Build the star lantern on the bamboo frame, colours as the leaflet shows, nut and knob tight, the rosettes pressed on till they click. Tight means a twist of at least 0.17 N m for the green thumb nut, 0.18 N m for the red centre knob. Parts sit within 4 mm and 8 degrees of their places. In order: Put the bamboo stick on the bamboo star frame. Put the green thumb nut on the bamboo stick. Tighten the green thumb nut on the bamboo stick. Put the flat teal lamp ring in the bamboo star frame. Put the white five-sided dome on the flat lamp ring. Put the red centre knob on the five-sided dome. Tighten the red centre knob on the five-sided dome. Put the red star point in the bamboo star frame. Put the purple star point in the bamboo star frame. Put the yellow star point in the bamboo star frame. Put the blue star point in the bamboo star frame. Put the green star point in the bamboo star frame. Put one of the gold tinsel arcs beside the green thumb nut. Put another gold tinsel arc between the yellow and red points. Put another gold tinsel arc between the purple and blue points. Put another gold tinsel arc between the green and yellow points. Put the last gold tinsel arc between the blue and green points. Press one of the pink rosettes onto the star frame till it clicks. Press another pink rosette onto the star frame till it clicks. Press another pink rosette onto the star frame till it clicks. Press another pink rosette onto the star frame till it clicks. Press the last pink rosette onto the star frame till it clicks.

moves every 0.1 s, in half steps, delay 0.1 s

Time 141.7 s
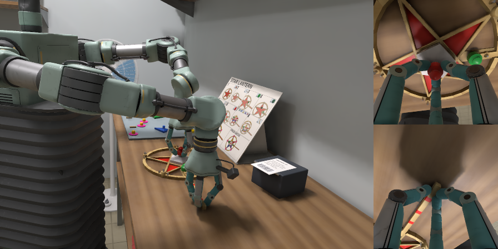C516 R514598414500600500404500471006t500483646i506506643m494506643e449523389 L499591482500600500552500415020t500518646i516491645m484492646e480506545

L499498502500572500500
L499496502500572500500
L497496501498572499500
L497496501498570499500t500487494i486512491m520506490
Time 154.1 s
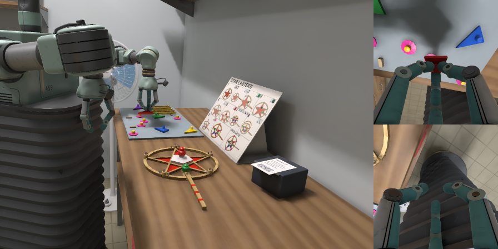C516 R431565459500600500404500471031t500476647i520512646m479512646e449504392 L458576576500600501589500454007t500512646i510494646m491495645e408523628

L546498400498450499500e619428455
L548498401498450499500
L548498401498450499500
L547496403498450499500
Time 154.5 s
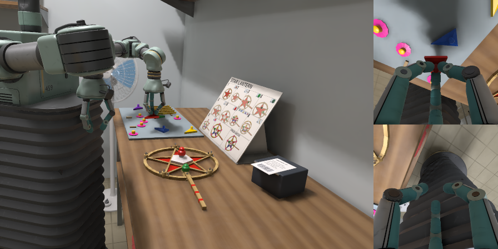C516 R431565459500600500404500471031t500476647i520512646m479512646e450504392 L466576560500600501598500482007t500512646i510494646m491495645e428509620

L545496402498452499500
L545498402498452499500t500491495i490508493
L546498400498452499500
L547498403498452499500
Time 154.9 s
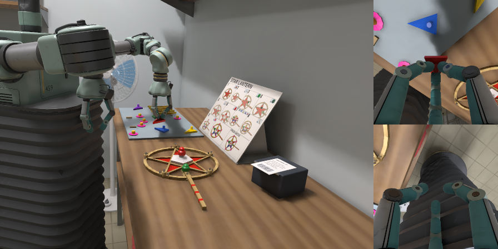C516 R431565459500600500404500471031t500476647i520512646m479512646e450504392 L475576543500600501599500510007t500512645i510494645m491495645e446504608

L547496403498452499500
L547496403498452499500e574496412
L547496403500450500500e570494405
L547496403500450500500
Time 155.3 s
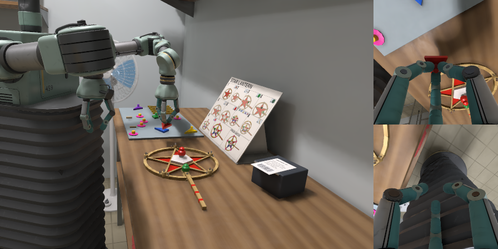C516 R431565459500600500404500471031t500476647i520512646m479512646e450504392 L483576527500600500593500538007t500512645i510494645m491495645e460503594

R496498498 L547498403500452500500
L547498403499452497500
L545498402499452497500
L546496404499452497500
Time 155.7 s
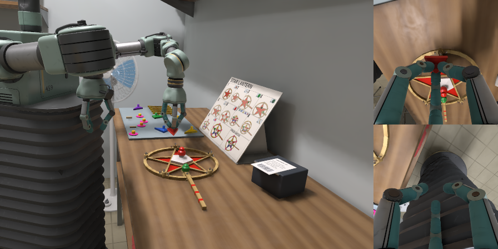C516 R431565459500600500404500471031t500476647i520512646m479512646e450504392 L491576510499600500578500563007t500512645i510494645m491495645e470503578

L546496404500452500500
L546496404500452500500
L547498403500452500500
L547500403499452497500
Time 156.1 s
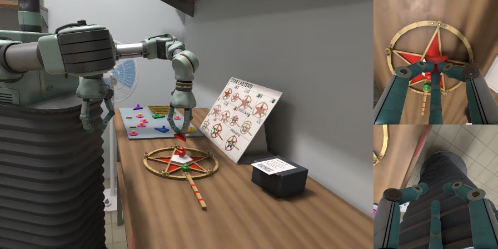C516 R431565459500600500404500471031t500476647i520512646m479512646e450504392 L500576494499600500557500582007t500512645i510494645m491495645e477504562

L547510403499452497500
L544524408499454497500
L536544424498462499500
L526558444498470499500
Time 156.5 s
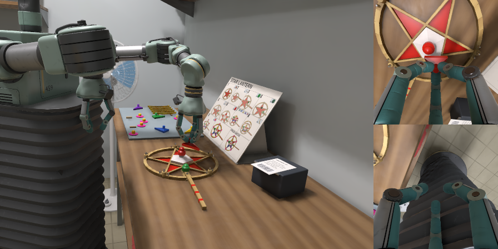C516 R431565459500600500404500471031t500476647i520512646m479512646e450504392 L508578478500600500532500595007t500512645i510494645m491495645e480508544

L514558467
L506548483501492498500
L502528496501498498500
L500512500
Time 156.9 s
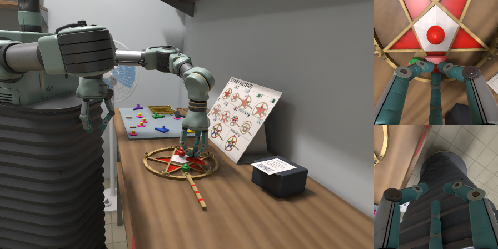C516 R431565459500600500404500471031t500476647i520512646m479512646e450504392 L511588472500600500522500597007t500512645i510494645m491495645e481515535

hold
L497498501i491509493m508505495
hold
hold
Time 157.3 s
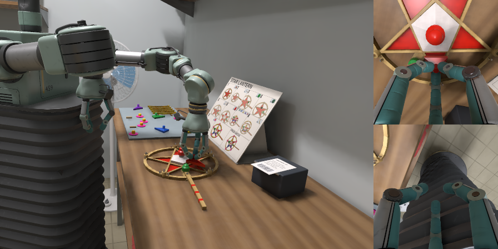C516 R431565459500600500404500471031t500476647i520512646m479512646e450504392 L511589472500600500522500597007t500512645i510495645m491495645e481516534

hold
L496498503
hold
hold
hold
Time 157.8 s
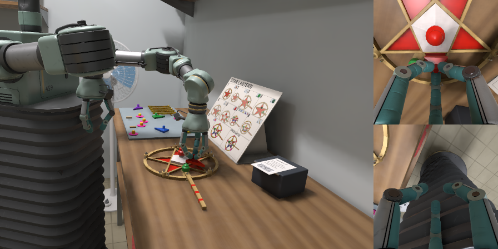C516 R431565459500600500404500471031t500476647i520512646m479512646e450504392 L511589472500600500522500597007t500513645i510495645m491495645e481516534

hold
L497500501500498500500
L497504501
L498508499500496500500
L498510499i490508494m507506496
L500510500
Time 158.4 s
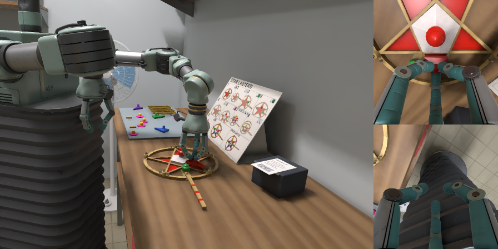C516 R431565459500600500404500471031t500476647i520512646m479512646e450504392 L511590472500600500521500598007t500513645i510495645m491495645e481517534

L499510502
L497510501
L497510501
L497510501
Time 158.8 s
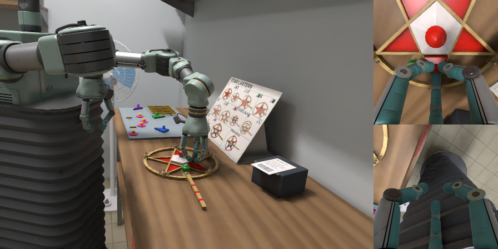C516 R431565459500600500404500471031t500476647i520512646m479512646e450504392 L511592472500600500520500598007t500513645i510495645m491495645e481518534

L497508501
L497506501
hold
hold
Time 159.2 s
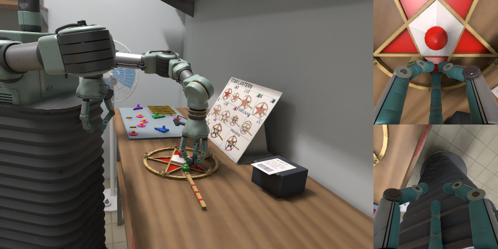C516 R431565459500600500404500471031t500476647i520512646m479512646e450504392 L511594472500600500520500598007t500513645i510495645m491496645e481520534

L497498501t500495497i495504497m504502498
L497496501t500499500i499500500m501500500
Lt500501500i501499500m499499500
L497492501t500503500i502499500m497499500
L497482501t500504500i503498500m496498500
L498468504t500504500i504498500
L492448516498502499500i504498500m496497500
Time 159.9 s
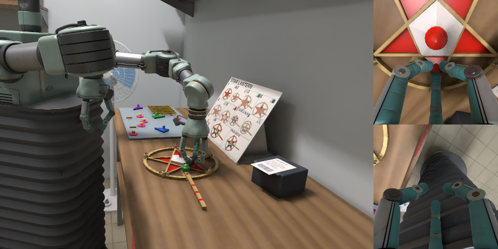C516 R431565459500600500404500471031t500476647i520512646m479512646e450504392 L511593472500600500520500598013t500516646i513493646m488494645e481519534

L485436535500506500500t500502500i503498500m496497501
L469434570500512500500i502498501
L457446599500518500500t500501501
L447466623500522500500i501499501m498499501
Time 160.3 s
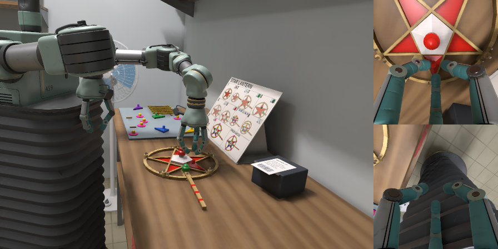C516 R431565459500600500404500471031t500476647i520512646m479512646e450504392 L509584476500600500523500597022t500519646i516491646m484491646e481513540

L443480632500524500500
L442492634501524503500
L443496635501526503500
L442498634501526503500
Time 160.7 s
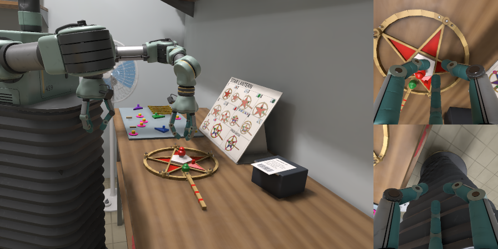C516 R431565459500600500404500471031t500476647i520512646m479512646e450504392 L500580498501600500536500593024t500520647i517490647m482490646e477508564

L442498634500526500500
L442498634500524500500
L443498632502524501500e423492613
L444498633502524501500
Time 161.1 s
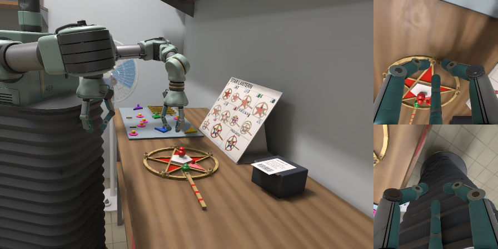C516 R431565459500600500404500471031t500476647i520512646m479512646e450504392 L491580521500600499550500587024t500520647i517490647m482490647e466508586

L443498630502526501500
L443496632502524501500
L441496631502524501500
L443496632502524501500
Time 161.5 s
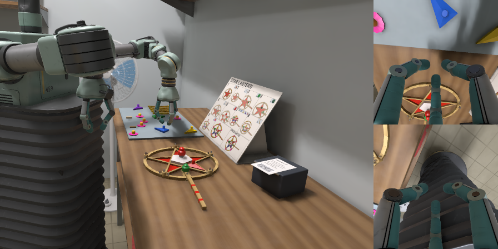C516 R431565459500600500404500471031t500476647i520512646m479512646e450504392 L482580544500600500562500579024t500520647i517490647m482490647e450508606

L443498632502526501500
L443498632502526501500
L443498632502526501500
L443498632500524500500
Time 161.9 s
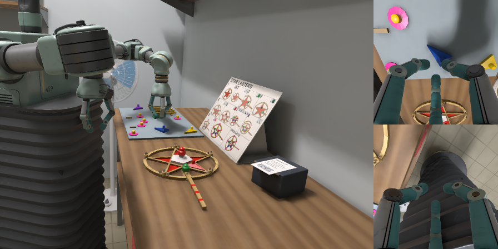C516 R431565459500600500404500471031t500476647i520512646m479512646e449504392 L472580567500600500573500569024t500520647i517490647m482490647e428513621

L443498632500524500500
L443498632502524501500
L443496632503526499500
L443496632503526499500
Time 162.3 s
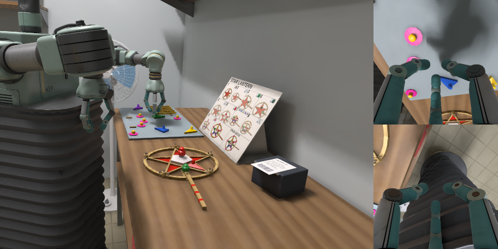C516 R431565459500600500404500471031t500476647i520512646m479512646e449504392 L463580589500600499582501558024t500520647i517490647m482490647e404523628

L443496632502526501500e403524501
L443496632502526501500
L443496632502526501500
L442498634503526499500
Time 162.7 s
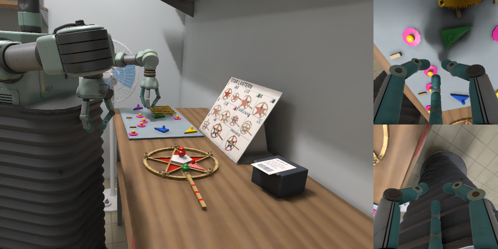C516 R431564459500600500404500471031t500476647i520512646m479512646e449504392 L454580612500600499589500545024t500520647i517490647m482490647e385528629

L443498632503526499500e443490494
L443496632503526499500e458490495
L443496632502524501500e470484496
L443498632502524501500e479480498
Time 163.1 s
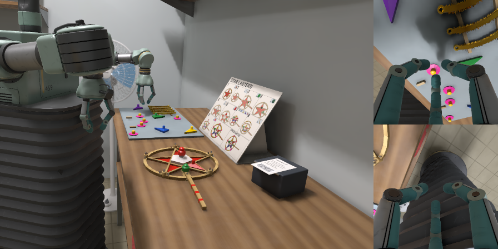C516 R431564459500600500404500471031t500476647i520512646m479512646e449504392 L444580635500600499595500531024t500520647i517490647m482490647e374527628

L443502630502524501500e489480499
L451510614503522499500e502492501
L460516594503520499500
L471526562
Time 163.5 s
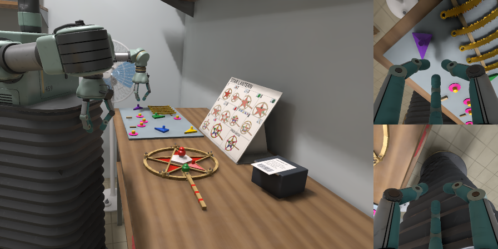C516 R431564459500600500404500471031t500476647i520512646m479512646e449504391 L435581657500600499598500518024t500520647i517490647m482490647e371524628

L481530538502508501500
L492522516
hold
hold
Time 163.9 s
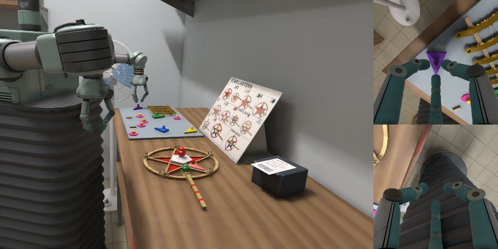C516 R431565459500600500404500471031t500476647i520512646m479512646e449504391 L432586666500600499599500512024t500520647i517490647m482490647e372524628

hold
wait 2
L497496496
hold
hold
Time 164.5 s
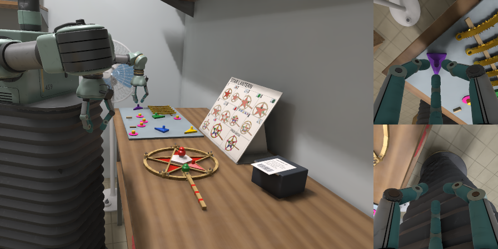C516 R431565459500600500404500471031t500476647i520512646m479512646e449504391 L432586666500600500599500512024t500520647i517490647m482490647e372525628

hold
L498508495t500499500i499501500m501500500
L499520493t500495498i495503498m505503498
L499530493t500499500i499501500m501500500
L498528495
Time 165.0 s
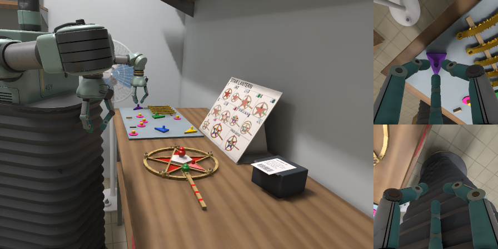C516 R431565459500600500404500471031t500476647i520512646m479512646e449504391 L432588665500600500599500512021t500518646i516491646m483491646e372525628

L497518496m499499501
Li501499500
hold
hold
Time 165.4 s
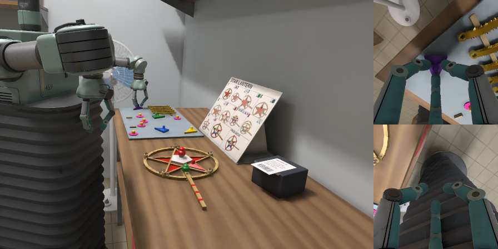C516 R431565459500600500404500471031t500476647i520512646m479512646e449504391 L432592665500600500599500512021t500519647i516491647m484491647e372527628

Lt500496500i496502500m504502500
Lt500495500
Lt500495500m505503500
Lt500499500i499501500m501501500
Lt500495498i494503497m506504497
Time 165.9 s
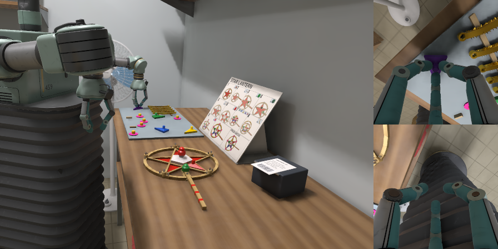C516 R431565459500600500404500471031t500476647i520512646m479512646e449504391 L432592665500600500599500512013t500514647i513492647m487492647e372527628

Lt500492496i489506494m510506494
Lt500490495i488507493m511506493
Lt500493497i492506496m507504497
L498492499
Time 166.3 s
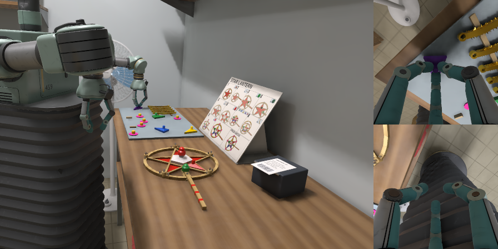C516 R431565459500600500404500471031t500476647i520512646m479512646e449504391 L432592665500600500599500512007t500512646i510493645m491495645e372527628

L499482497m506503497
L500468496
L503448486e497486501
L506432470e491480500
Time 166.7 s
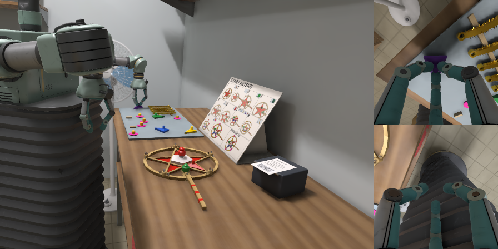C516 R431565459500600500404500471031t500476647i520512646m479512646e449504391 L432590665500600500599500512007t500512646i511493646m491495645e372526628

L515428438e489482499
L526434408i492507495m507504496e489482499
L536452384t500492496i491508494m508504495e500492500
L540474372t500491495i489509493m510505494e506504501
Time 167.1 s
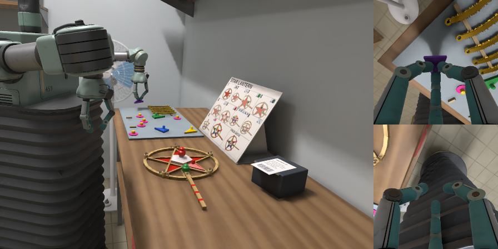C516 R431564459500600500404500471031t500476647i520512646m479512646e449504391 L434579657500600500599500512007t500512646i511493646m491495645e370523627

L540486368t500490495e519512503
L541494366e527514505
L541498366e535514506
L541496366e550514507
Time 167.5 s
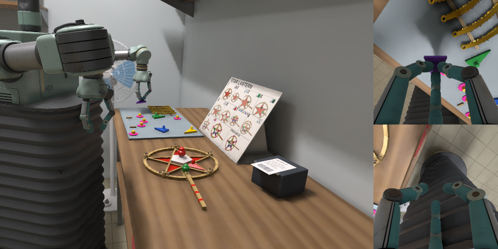C516 R431565459500600500404500471031t500476647i520512646m479512646e449504392 L441576635500600501599500512007t500512646i511494646m491495645e372524628

L541496366498502499500
L541496366
L540498368
L540498368t500492496i490508494m508505496
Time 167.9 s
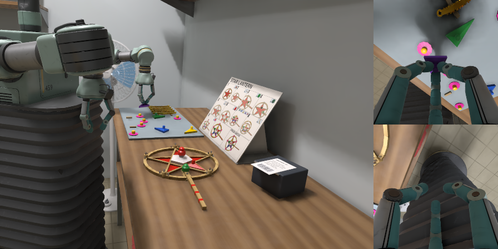C516 R431565459500600500404500471031t500476647i520512646m479512646e449504392 L449576612500600501599500511007t500512646i511494646m491495645e381525629

L541496366t500490495i489509493m509505495
L541496366
L541496366
L538496367
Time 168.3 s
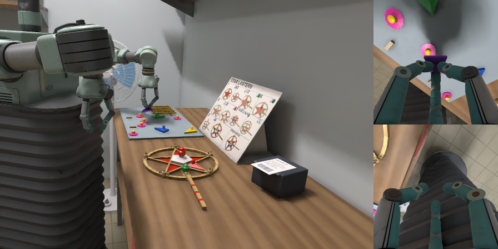C516 R431565459500600500404500471031t500476647i520512646m479512646e449504392 L456576590500600501599500511007t500512646i511494646m491495645e398522629

L541496366
L539496365
L541498366e645456439
L541496366e642458426
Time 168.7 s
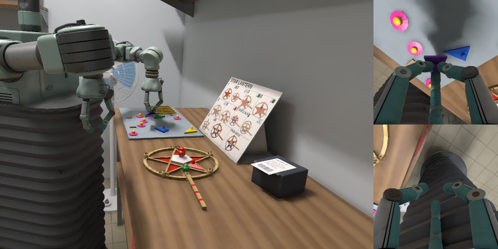C516 R431565459500600500404500471031t500476647i520512646m479512646e450504392 L463576567500600501599500511007t500512646i511494646m491495645e422515624

L540496368e639464411
L540496368e631476405
L538498367t500492496i491509494m507504496e622482396
L541498366t500491495i489509493m508505495
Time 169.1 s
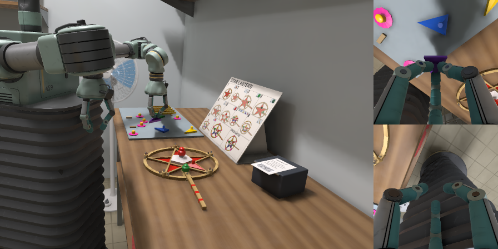C516 R431565459500600500404500471031t500476647i520512646m479512646e450504392 L470576545500600501599500511007t500512646i511494646m491495645e445509610

L541498366t500493497i493507495m505503497
L541496366
L541496366
L538496367
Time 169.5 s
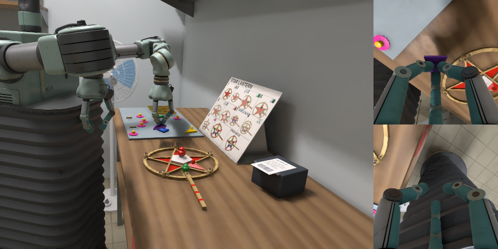C516 R431565459500600500404500471031t500476647i520512646m479512646e450504392 L477576522500600500599500511007t500512646i511494646m491495645e464507590

L538498367
L538496367
L540498368t500492496i492508495
L540498368t501491495i490508494m507504496
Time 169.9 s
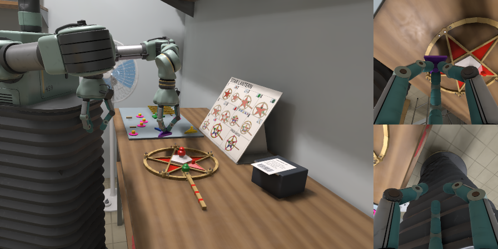C516 R431565459500600500404500471031t500476647i520512646m479512646e450504392 L484576500499600500599501511007t500512646i511494646m491495645e475507568

L540510370t501490495i489509493m508505495
L537524378m509505495
L529544403
L519558431t501490495
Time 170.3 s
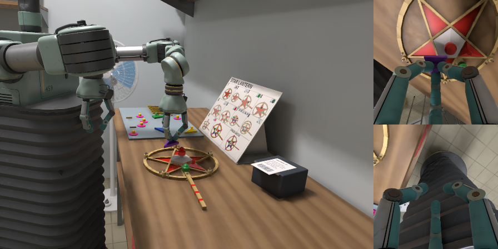C516 R431565459500600500404500471031t500476647i520512646m479512646e450504392 L491578478499600500599501511007t500512646i511494646m491495645e480509546

L509558464t501490495
L504548484t501492496i490508494m506504497
L502528496t501493496i492507495m504503498
Lt501493496
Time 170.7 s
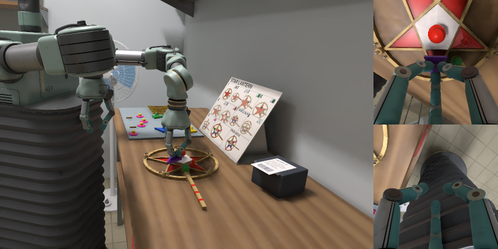C516 R431565459500600500404500471031t500476647i520512646m479512646e450504392 L494587468500600500599500511007t500512646i511494646m491495645e481515536

Lt501493496
L497498501
hold
hold
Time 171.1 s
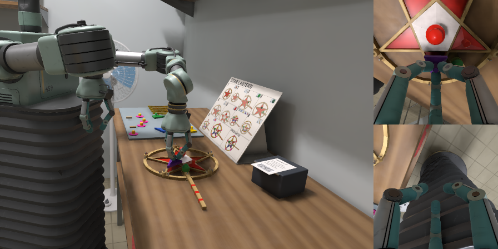C516 R431565459500600500404500471031t500476647i520512646m479512646e450504392 L494589468500600500599500511007t500512646i511494646m491495645e481517536

hold
L498498504
hold
L498498504
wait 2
L497500501
L497502501
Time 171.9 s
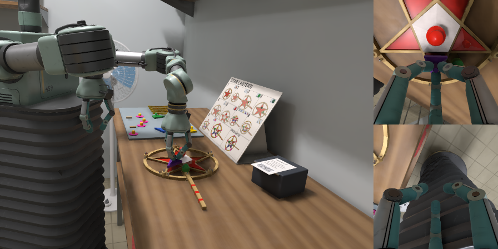C516 R431565459500600500404500471031t500476647i520512646m479512646e450504392 L494589468500600500599500511007t500512646i511494646m491495645e481517536

L496506498
L496508498
L496510498500498500500
L497510501
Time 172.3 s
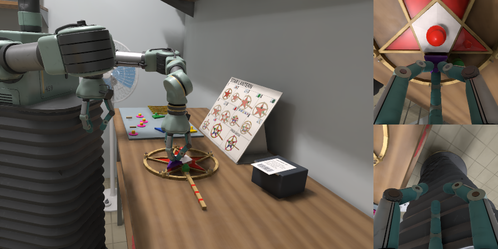C516 R431565459500600500404500471031t500476647i520512646m479512646e450504392 L494590468500600500599500511007t500512646i511494646m491495645e481518536

L497510501
L499510502
L499510502
L497510501
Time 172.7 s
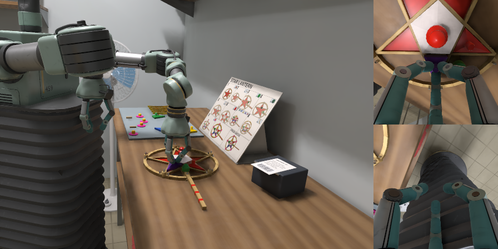C516 R431565459500600500404500471031t500476647i520512646m479512646e450504392 L494592468500600500599500512007t500512646i511494646m491495645e481519536

L497508501
hold
L497498501t501491496i490508494
Lt501491496i490509494m505503497
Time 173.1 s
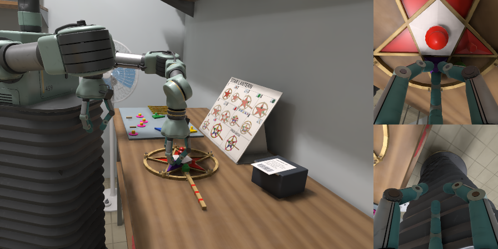C516 R431565459500600500404500471031t500476647i520512646m479512646e450504392 L494594468500600500599500512007t500512646i511494646m491495645e481520536

Lt501491495
Lt501491495
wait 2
L497496501500502500500t501493497i492507495m504503498
Lt500497499i497503498m502501499
Lt500501500i501500500m499500500
L498494499t500502500i502499500m498499500
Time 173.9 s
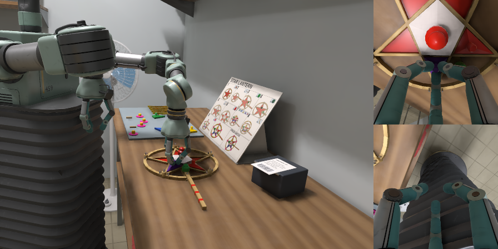C516 R431565459500600500404500471031t500476647i520512646m479512646e450504392 L494594468500600500599500511008t500513646i511494646m491495645e481520536

L498484499t500503500i503499500m497498500
L499470502500498500500t500504500i503498500m496498500
L500450513500492500500t500504500i504497500m495497501
L503438530500486500500t500504500m495497501
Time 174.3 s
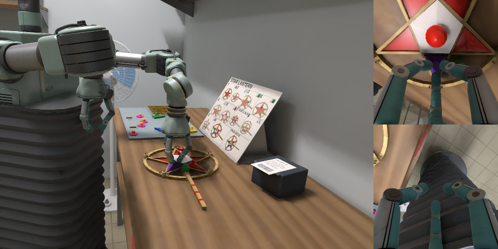C516 R431565459500600500404500471031t500476647i520512646m479512646e450504392 L494591468500600500599500512016t500517646i515492646m487493645e481519536

L509438558501474498500m496497501
L512448582500464500500
L515464599500456500500
L514478606500454500500
